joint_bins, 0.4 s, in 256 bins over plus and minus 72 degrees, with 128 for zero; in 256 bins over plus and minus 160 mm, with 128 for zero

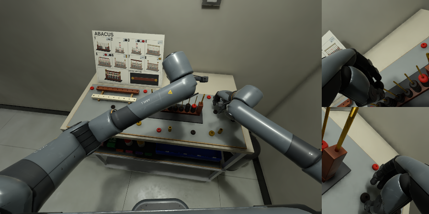R joints 9 58 -29 111 29 -56 43, 564 -307 62, 1 0 -100, 100 2 1, 35, tips 17 21 124, 26 72 125, 6 73 125, -13 40 66. L joints 48 12 -51 97 15 -92 58, 570 -91 189, 0 0 -100, -99 15 0, 16, tips 17 -30 124, 25 -63 125, 6 -60 125, -13 -41 60. Torso joints 687. Camera 125 -2 635, 62 -2 -79, -3 -100 0

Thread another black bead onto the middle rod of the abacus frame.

128 128 128 128 128 128 128 92 128 128 128 128 128 128 128 128 128 128 128 128 126 128 126 125 126 133 129 3 128 128 128 128 128 128 128 128 128 128 128 128 128
